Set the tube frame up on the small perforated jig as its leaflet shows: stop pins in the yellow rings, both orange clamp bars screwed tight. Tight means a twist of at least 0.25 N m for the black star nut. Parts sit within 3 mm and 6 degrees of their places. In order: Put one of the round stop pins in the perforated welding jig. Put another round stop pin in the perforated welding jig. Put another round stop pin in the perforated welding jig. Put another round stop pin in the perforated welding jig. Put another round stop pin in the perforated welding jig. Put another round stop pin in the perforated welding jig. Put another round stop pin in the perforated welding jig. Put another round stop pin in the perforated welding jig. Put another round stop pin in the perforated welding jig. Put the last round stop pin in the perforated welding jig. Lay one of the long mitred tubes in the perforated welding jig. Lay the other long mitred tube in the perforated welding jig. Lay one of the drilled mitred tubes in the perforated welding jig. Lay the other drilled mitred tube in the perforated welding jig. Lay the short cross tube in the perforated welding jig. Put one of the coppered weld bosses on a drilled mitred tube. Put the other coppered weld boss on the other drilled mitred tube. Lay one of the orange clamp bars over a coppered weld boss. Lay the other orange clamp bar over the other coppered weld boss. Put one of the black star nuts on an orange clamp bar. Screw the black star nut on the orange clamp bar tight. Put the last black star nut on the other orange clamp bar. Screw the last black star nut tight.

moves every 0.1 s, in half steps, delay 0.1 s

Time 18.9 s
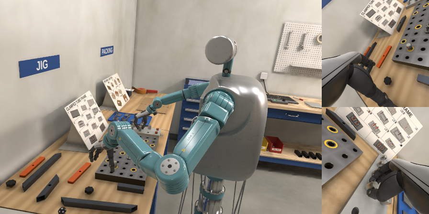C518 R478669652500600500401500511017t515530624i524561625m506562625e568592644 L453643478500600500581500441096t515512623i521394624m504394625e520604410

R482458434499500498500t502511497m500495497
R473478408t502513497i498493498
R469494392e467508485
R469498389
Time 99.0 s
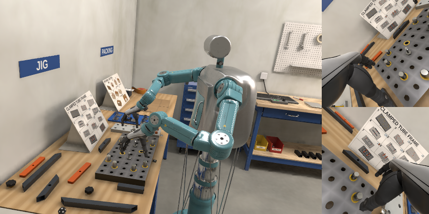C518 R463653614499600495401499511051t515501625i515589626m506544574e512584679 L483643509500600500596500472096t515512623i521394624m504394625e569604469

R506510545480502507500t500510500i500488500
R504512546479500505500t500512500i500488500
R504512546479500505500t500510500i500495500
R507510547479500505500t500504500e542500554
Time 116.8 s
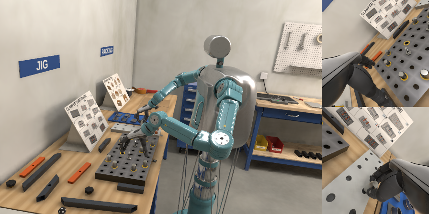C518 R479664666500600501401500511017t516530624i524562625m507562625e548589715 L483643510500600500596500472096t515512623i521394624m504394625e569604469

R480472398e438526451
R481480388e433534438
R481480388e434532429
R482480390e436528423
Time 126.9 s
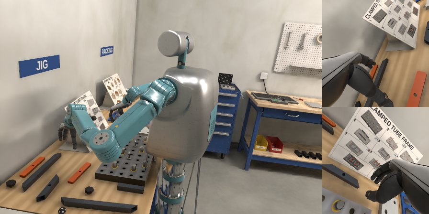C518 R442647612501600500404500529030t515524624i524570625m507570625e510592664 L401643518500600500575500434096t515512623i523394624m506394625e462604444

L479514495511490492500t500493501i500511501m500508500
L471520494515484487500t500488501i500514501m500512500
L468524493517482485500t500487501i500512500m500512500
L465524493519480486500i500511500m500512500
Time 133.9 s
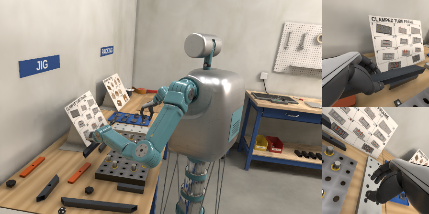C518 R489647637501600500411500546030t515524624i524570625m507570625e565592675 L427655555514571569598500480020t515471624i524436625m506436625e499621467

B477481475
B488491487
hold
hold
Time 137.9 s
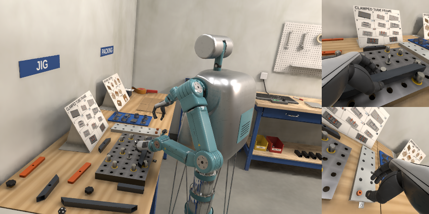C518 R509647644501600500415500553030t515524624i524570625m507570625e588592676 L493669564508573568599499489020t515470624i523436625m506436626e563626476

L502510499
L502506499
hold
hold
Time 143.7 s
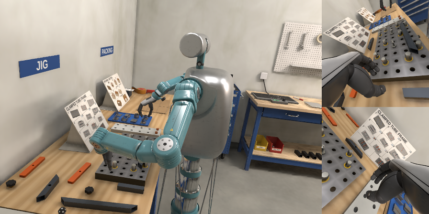C518 R482643638500600500400500492030t515524624i524570625m507570625e560580694 L455656495520598509541500409039t515480624i524426626m506426625e517602442

B521507552
B516505540
B510503526
B505501512
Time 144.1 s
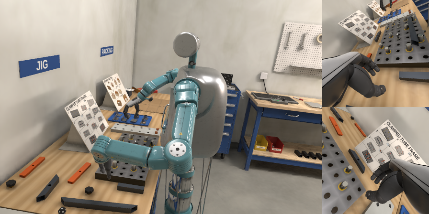C518 R463643625500600500403500477030t515524624i524570625m507570625e529580691 L457656480519598512554500416039t515480624i524426626m506426625e526603436

hold
hold
hold
hold
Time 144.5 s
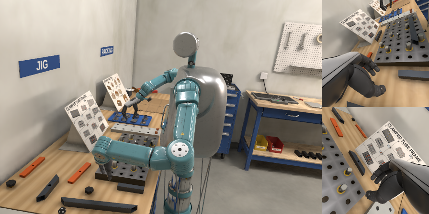C518 R462643625500600500403500476030t515524624i524570625m507570625e525580691 L457655479519598512555500416039t515480624i524426626m506426625e528603435

L497506490500510503500t500503501i500499500m501498500
L496510481497520507500t500504501i500497500m501497500
L494516472494528509500
L493518466494532512500t500502500
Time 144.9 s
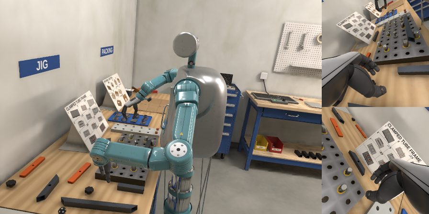C518 R462643624500600500403500476030t515524624i524570625m507570625e525580691 L457657477517598510549500413043t515482625i524425626m507424625e526603435

L492520461495536511500
L492520461497536512500
L492520461497536512500
L493522463497536512500
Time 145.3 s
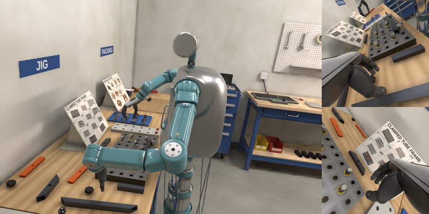C518 R461643624500600500403500476030t515524624i524570625m507570625e525580691 L455661468509600503522500402046t515484625i524423626m507423625e522604436

L494522465498534514500
L495524469498530511500
L496532481499518506500
L497538492500508503500
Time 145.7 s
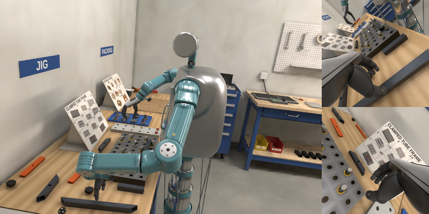C518 R462643624500600500403500476030t515524624i524570625m507570625e525580691 L453666461501600500499500400046t515484625i524423626m507423625e518605438

L500526500
L500510500
hold
hold
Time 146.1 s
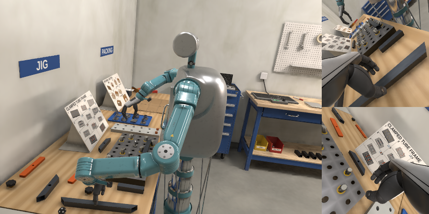C518 R462643624500600500403500476030t515524624i524570625m507570625e525580691 L453671460500600500497500400046t515484625i524423626m507423625e516607440

L500510500t500496500i500503500m500503500
L502522499i499502500m500502500
L502530499t501489498i499505499m499505499
L500532500t500498500i500501500m500501500
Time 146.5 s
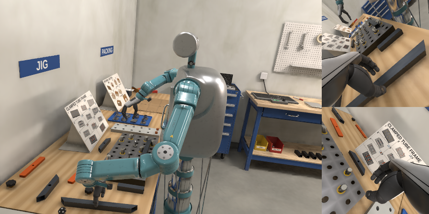C518 R462643624500600500403500476030t515524624i524570625m507570625e525580691 L453674460500600500497500400041t515481625i524425625m507425625e516608441

L500528500t501492498i500505499m500504499
L500522500t500502500i500501500m500501500
hold
L500504500
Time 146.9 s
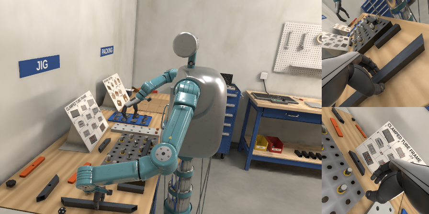C518 R462643624500600500403500476030t515524624i524570625m507570625e525580691 L453680460500600500497500400032t515476623i524429625m506428625e515611443

Lt500502501
hold
Lt500499500i500502500m500502500
Lt500495500i500504500m500504500
Lt500495500
Lt500496500i500504500m500504500
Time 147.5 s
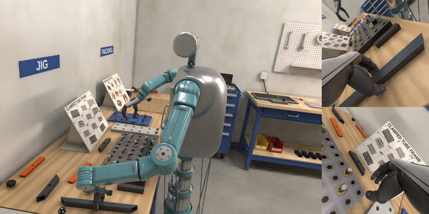C518 R462643624500600500403500476030t515524624i524570625m507570625e525580691 L453680460500600500497500400034t515478624i524429625m506429625e515611443

Lt500496500i500504500m500504500
Lt500496500i500504500m500504500
Lt500496500i500499500m500499500
Lt500499500i500499500m500501500
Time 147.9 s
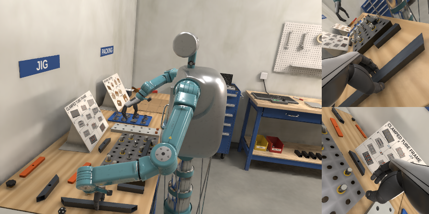C518 R462643624500600500403500476030t515524624i524570625m507570625e525580691 L453680460500600500497500400023t515472624i524434625m506434625e515611443

Lt500492498i500504499m500504499
Lt501485495i499508498m500508497
L500496500t502481493i499510497m499510496
L500472500m499510496
L500442500t502481494i499510497m499511496
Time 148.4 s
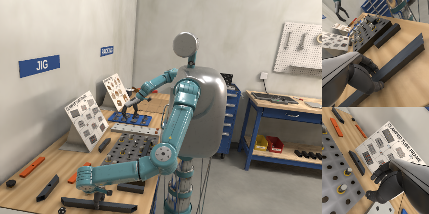C518 R461643624500600500403500476030t515524624i524570625m507570625e525580691 L453680460500600500497500400020t515470624i524434625m507434625e515611443

L500416503498498501500
L500404510500496500500
L500416534500486500500
L501442563500476500500
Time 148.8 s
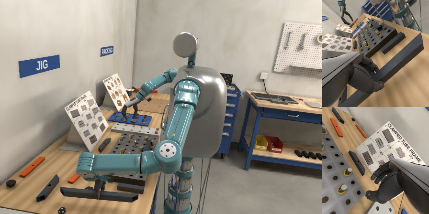C518 R461643624500600500403500476030t515524624i524570625m507570625e525580691 L453664461500600499498499400020t516470624i524435625m506435625e518604438

L502468585502468499500
L502484595502462499500
L503492599503460500500
L503492599501460502500
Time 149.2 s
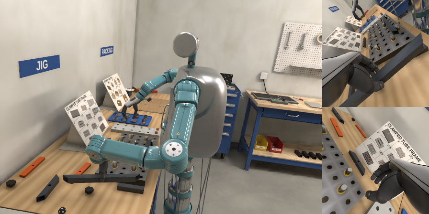C518 R461643624500600500403500476030t515524624i524570625m507570625e525580691 L453656477501600499520499402020t516470624i524435625m506435625e523603436

L503494599501462502500
L502494602501462502500
L502494602503462500500
L501492600502460499500
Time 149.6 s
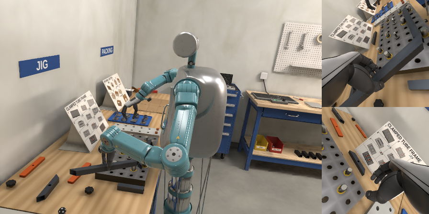C518 R461643624500600500403500476030t515524624i524570625m507570625e525580691 L454656498500600499547499412020t516470624i524435625m506435625e524610440

L503492599500460500500e487570571
L503492599501460502500
L504492601501462502500
L501492600501462502500
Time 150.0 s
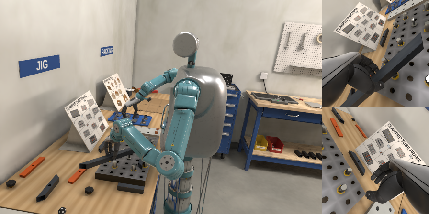C518 R461643624500600500403500476030t515524624i524570625m507570625e525580691 L455655520501600499570499429020t516470624i524435625m506435625e521624454

L501492600500462500500
L503492599500460500500
L503492599501460502500
L503492599501462502500e482520612
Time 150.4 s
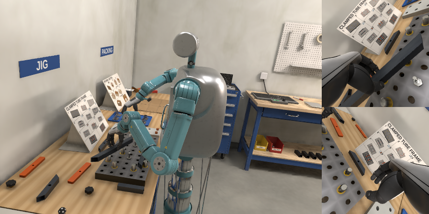C518 R461643624500600500403500476030t515524624i524570625m507570625e525580691 L455654538501600500586499449020t516470624i524435625m506435625e517635478

L503492599500464500500e460504591
L502496592500464500500e458494582
L501512576500470500500e480496571
L502528558500478500500e503498555
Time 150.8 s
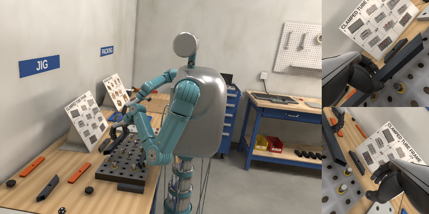C518 R461643624500600500403500476030t515524624i524570625m507570625e525580691 L455653562501600500598500478020t516470624i524435625m506435625e511637499

L503538532501488502500e513502525
L501538512501496502500t500481494
L500526500
hold
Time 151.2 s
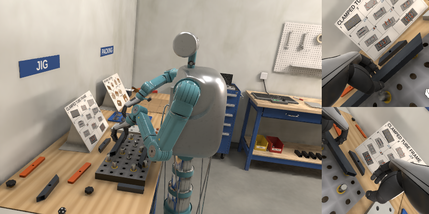C518 R461643625500600500403500476030t515524624i524570625m507570625e525580691 L456659570500600500599500489020t516470624i524435625m506435625e512637506

hold
hold
L500498497
L500500497502500499500
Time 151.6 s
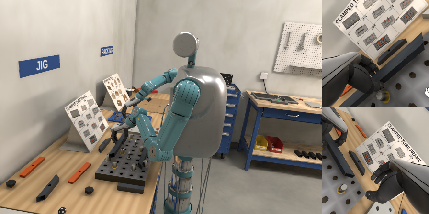C518 R461643624500600500403500476030t515524624i524570625m507570625e525580691 L456662570500600500599500489020t515470624i524435625m506435625e513637506

L502502499
L502504499
L500508500500502500500
L500510500
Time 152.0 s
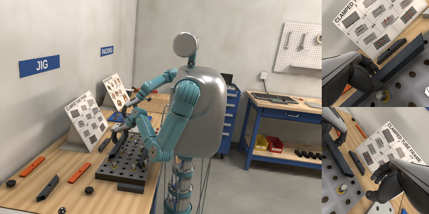C518 R461643624500600500403500476030t515524624i524570625m507570625e525580691 L456663569501600501599499489020t515470624i524435625m506435625e513638505

L500510500
L500510500
L500508500
L500508500
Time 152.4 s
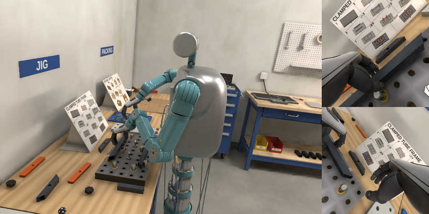C518 R461643624500600500403500476030t515524624i524570625m507570625e525580691 L456665569501600501599499488020t515470624i524435625m506435625e514638504

L500510500
L500510500
L500508500
L500508500
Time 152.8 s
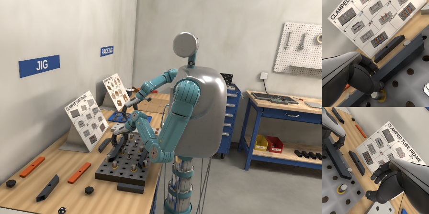C518 R461643624500600500403500476030t515524624i524570625m507570625e525580691 L456668570501600501599499488020t515470624i524435625m506435625e514638504

L500508500
L500508500
L500506500
hold
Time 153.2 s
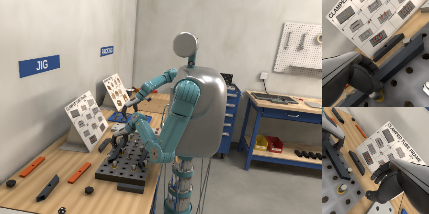C518 R461643624500600500403500476030t515524624i524570625m507570625e525580691 L456670569501600501599499488020t515470624i524435625m506435625e515638504

hold
L500500500t502482495i498509498m500509497
Lt501492498i499504499m500504499
Lt500500499i500499500m500499500
